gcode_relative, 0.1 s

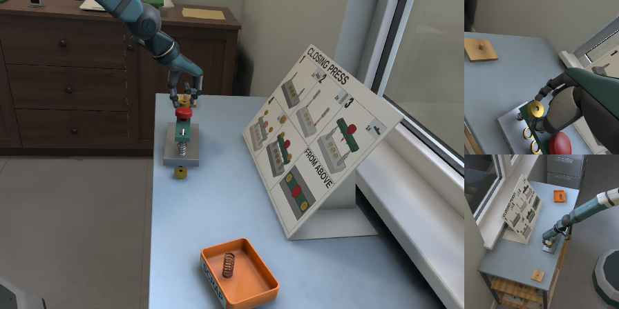R 695 -4 97, 0 0 -100, 100 -3 0, 20, tips 10 21 124, 21 67 126, 7 44 71. Camera 287 -837 502, 49 71 -51, 85 -51 10

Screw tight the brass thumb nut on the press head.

G91 G1 X0.0 Y0.0 Z0.0 A0.0 B0.0 C0.0 S9.1
M100 (thumb) -1.2 2.2 0.1
M100 (index) 0.2 -2.4 0.1
